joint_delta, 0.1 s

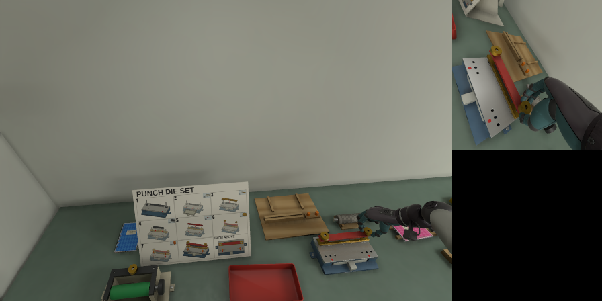R joints 89 80 64 64 -30 61 -82, 433 -441 105, -1 0 -100, 82 57 0, 21, tips 13 28 124, 24 62 125, 6 65 124, -10 41 58, -21 40 52. Torso joints 767. Base. Camera 27 142 846, 79 -8 -61, -10 -100 0

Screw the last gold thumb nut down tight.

R532467478582501370624485t505518495i498492497m500493497r500500499l500500500 B500500500
